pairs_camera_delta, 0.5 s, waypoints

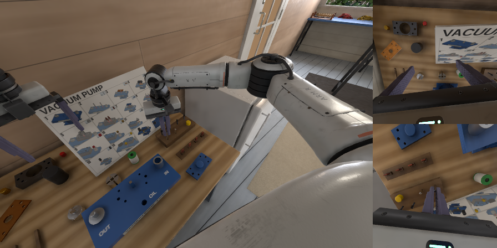R -89 36 600, 0 69 72, -95 23 -21, 6. L -399 51 414, 0 69 72, 55 -60 58, 128. Base. Camera 1311, 0 -70 -72

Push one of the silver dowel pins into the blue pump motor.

R: position x=-32 y=-21 z=-80 rotation rx=-0.2 ry=+1.9 rz=+2.2 grip=-6 | base forward=+0 left=+0 turn_left=+0.0
